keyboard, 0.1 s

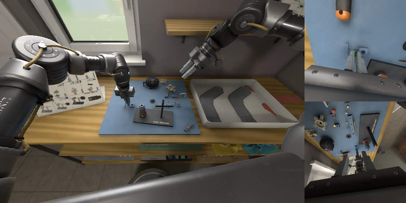R 161 303 446, -56 83 -3, 5 0 -100, 38. L -166 525 446, -1 100 0, 100 1 -10, 7. Base. Head -9 50. Camera 1401, 0 76 65, 100 0 0

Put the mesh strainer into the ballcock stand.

L> d5 r16 s5 x1
